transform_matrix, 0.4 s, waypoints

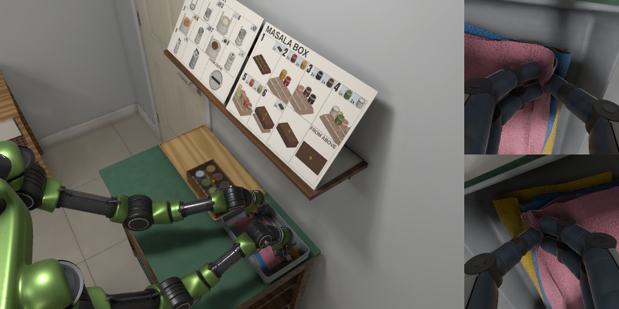R 793 -225 36, 24 0 -97, -94 23 -24, 0, tips 0 -9 147, 12 5 147, -12 5 148. L 807 -36 37, 25 0 -97, 97 0 25, 0, tips 0 10 145, 12 -8 146, -12 -4 146. Base. Camera 227 -731 1343, 37 58 -72, 84 -55 0
right matrix: -0.228 -0.943 0.242 0.793 -0.972 0.235 -0.001 -0.225 -0.056 -0.236 -0.970 0.036; gripper: 0.000; thumb: 0.000 -0.009 0.147; index: 0.012 0.005 0.147; middle: -0.012 0.005 0.148
left matrix: 0.001 0.969 0.246 0.807 1.000 -0.001 -0.001 -0.036 -0.001 0.246 -0.969 0.037; gripper: 0.000; thumb: 0.000 0.010 0.145; index: 0.012 -0.008 0.146; middle: -0.012 -0.004 0.146
base: 0.000 0.000 0.000

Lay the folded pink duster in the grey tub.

right matrix: -0.228 -0.943 0.242 0.800 -0.972 0.235 -0.002 -0.225 -0.055 -0.236 -0.970 0.037; gripper: 0.016; thumb: 0.000 -0.022 0.146; index: 0.012 0.021 0.147; middle: -0.012 0.020 0.147
left matrix: 0.001 0.969 0.246 0.810 1.000 -0.001 -0.001 -0.036 0.000 0.246 -0.969 0.037; gripper: 0.019; thumb: 0.000 0.023 0.146; index: 0.012 -0.021 0.147; middle: -0.012 -0.021 0.147
